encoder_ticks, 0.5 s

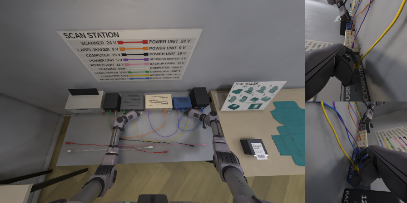R joints 14 22 53 90 -56 -144, 516 -331 37, 66 7 -74, 8 98 16, 4, tips 15 32 108, 22 58 110, 5 45 63, -12 44 56, -28 40 51. L joints 3 2 75 62 -44 -126, 503 161 36, 67 -2 -74, -15 98 -16, 4, tips 15 -33 108, 22 -59 109, 5 -46 62, -12 -43 56, -28 -40 51. Torso joints 604. Base. Head 0 66. Camera 219 0 934, 41 0 -91, 0 -100 0
2210,2297,2647,3068,1407,405,4,15,32,108,22,58,110,5,45,63,-12,44,56,-28,40,51,2078,2069,2897,2757,1546,612,4,15,-33,108,22,-59,109,5,-46,62,-12,-43,56,-28,-40,51,604,0,0,2048,2047,2799

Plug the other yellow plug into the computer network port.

2226,2294,2631,3063,1405,403,0,19,51,99,21,40,96,5,45,63,-12,44,56,-28,40,51,2094,2069,2882,2757,1546,611,0,19,-56,96,20,-37,93,5,-45,62,-12,-43,56,-28,-41,50,604,0,0,2048,2047,2799
